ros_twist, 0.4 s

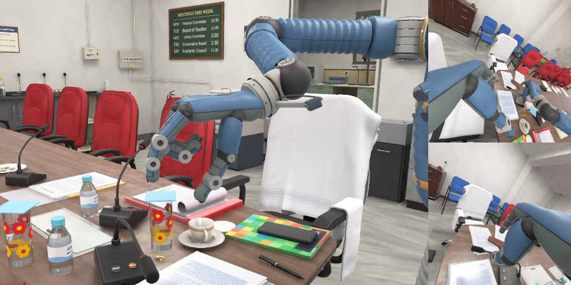R 880 -385 279, 42 -15 -89, 79 -42 44, 47, tips 27 25 198, 27 124 200, 11 70 120, -18 64 107. L 674 -8 472, -7 -87 -49, -97 -6 23, 154, tips 26 17 196, 37 -167 199, 7 -168 200, -22 -169 194. Camera 1345 153 488, -71 -68 -19, -70 72 1

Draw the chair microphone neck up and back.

right_twist: {linear: {x: 0.109, y: 0.022, z: -0.162}, angular: {x: -0.19, y: 0.14, z: 0.11}}
right_gripper: {position: 0.047}
right_thumb: {thumb_x: 0.000, thumb_y: 0.000, thumb_z: 0.000}
right_index: {index_x: 0.000, index_y: 0.000, index_z: 0.000}
right_middle: {middle_x: 0.000, middle_y: 0.000, middle_z: 0.000}
right_ring: {ring_x: 0.000, ring_y: 0.000, ring_z: 0.000}
left_twist: {linear: {x: 0.001, y: 0.003, z: 0.001}, angular: {x: 0.00, y: 0.00, z: 0.00}}
left_gripper: {position: 0.154}
left_thumb: {thumb_x: 0.000, thumb_y: 0.000, thumb_z: 0.000}
left_index: {index_x: 0.000, index_y: 0.000, index_z: 0.000}
left_middle: {middle_x: 0.000, middle_y: 0.000, middle_z: 0.000}
left_ring: {ring_x: 0.000, ring_y: 0.000, ring_z: 0.000}
